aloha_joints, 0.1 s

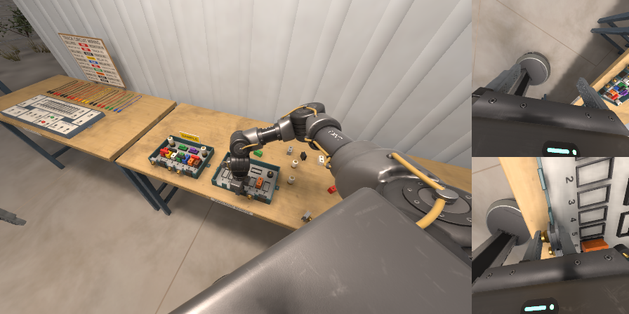R joints 72 33 -104 97 -67 -18 112, 467 -245 58, 1 -1 -100, 64 -77 1, 32. L joints 132 52 -127 124 -74 19 -147, 430 370 373, 0 0 -100, 84 -54 0, 110. Torso joints 913. Base. Head -28 49. Camera 119 -38 756, 58 -31 -75, -48 -88 0
[2.306, 0.908, -2.224, 2.156, -1.299, 0.333, -2.564, 1.00, 1.248, 0.579, -1.817, 1.685, -1.178, -0.323, 1.953, 0.29, 0.913, 0.000, 0.000, 0.000, -0.497, 0.851]

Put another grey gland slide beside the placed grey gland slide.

[2.306, 0.909, -2.224, 2.157, -1.299, 0.333, -2.564, 1.00, 1.242, 0.577, -1.818, 1.677, -1.171, -0.324, 1.945, 0.00, 0.913, 0.000, 0.000, 0.000, -0.497, 0.851]
